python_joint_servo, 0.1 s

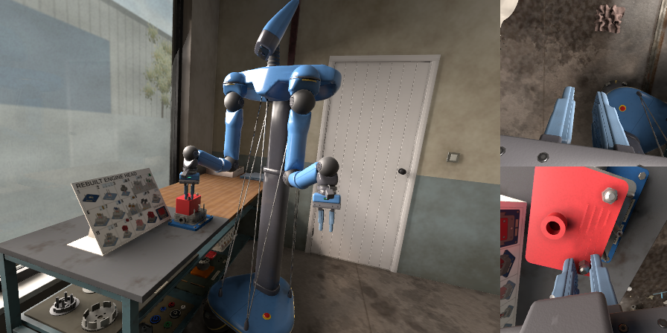R joints -3 -6 118 0 -111 135, 386 -201 149, 0 0 -100, -74 68 0, 19. L joints 51 -8 125 -1 -107 144, 286 471 183, 10 14 -98, 26 -96 -11, 24. Torso joints 792. Base. Camera 1111 738 527, -78 -60 -17, -62 78 8
right.servo_j([-0.048, -0.112, 2.057, 0.000, -1.939, 2.360])
right.gripper.move(0.019)
left.servo_j([0.885, -0.133, 2.175, -0.010, -1.865, 2.513])
left.gripper.move(0.024)
torso.move(0.792)
base.move(0.000, 0.000, 0.000)

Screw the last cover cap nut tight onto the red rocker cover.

right.servo_j([-0.047, -0.112, 2.055, 0.002, -1.939, 1.965])
